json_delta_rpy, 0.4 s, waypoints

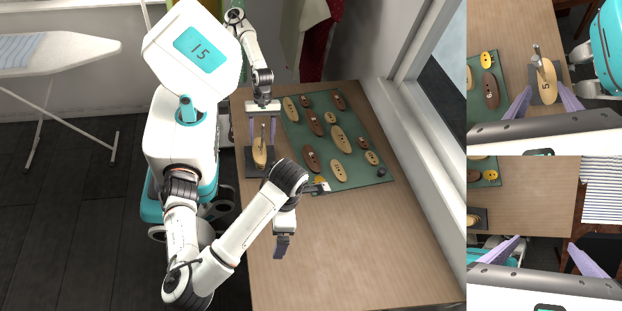R 320 -340 1092, 0 0 -100, 0 -100 0, 128. L 308 106 910, 2 -39 -92, -100 -5 0, 67. Base. Camera 227 -668 1866, -3 59 -80, 100 2 -2

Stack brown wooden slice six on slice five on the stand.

{"right": {"position": {"x": 0.2, "y": 0.2, "z": 0.0}, "rotation": {"roll": -0.1, "pitch": 0.0, "yaw": 0.0}}, "left": {"position": {"x": 82.6, "y": 17.4, "z": 3.8}}}
